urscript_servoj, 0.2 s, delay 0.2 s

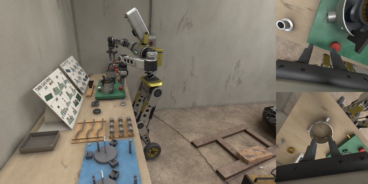R joints 119 83 -100 133 -75 101 4, 291 -310 205, 0 0 -100, -73 69 0, 33. L joints 88 70 -89 139 -95 88 -111, 308 234 115, 7 -1 -100, 1 -100 1, 49. Torso joints 426. Base. Camera 562 1429 571, -29 -87 -40, -95 31 1
servoj([2.0775, 1.4568, -1.7523, 2.3228, -1.3044, 1.7686, 0.0724]) # right
rq_move(179) # right
servoj([1.5302, 1.2264, -1.5559, 2.4190, -1.6554, 1.5334, -1.9325]) # left
rq_move(141) # left
set_torso([0.426])
set_base([0.000, 0.000, 0.0000])

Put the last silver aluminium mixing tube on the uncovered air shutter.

servoj([2.0775, 1.4556, -1.7524, 2.3229, -1.3051, 1.7691, 0.0733]) # right
servoj([1.4928, 1.4727, -1.5337, 2.2261, -1.6112, 1.5326, -2.3083]) # left
set_base([0.000, 0.000, -0.0001])
